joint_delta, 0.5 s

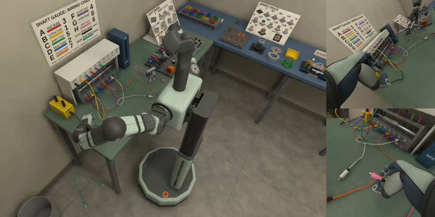R joints 124 37 -26 106 -44 -18 -41, 386 -308 920, -32 44 -84, 92 35 -17, 3, tips 14 27 90, 15 48 91, 5 38 53, -9 36 47. L joints 169 45 -38 118 -38 -36 -70, 393 301 1102, 5 -41 -91, -67 66 -34, 14, tips 14 -21 90, 14 -58 91, 6 -37 62, -8 -34 55. Torso joints 808. Base. Camera -178 748 2106, 23 -57 -79, -88 -47 8

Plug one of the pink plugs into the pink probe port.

R530486538571576659673497t501506498i501494497m500500500r500500500 L500500500500500500500499t500500500i500499500m500501500r500500500 B500500500
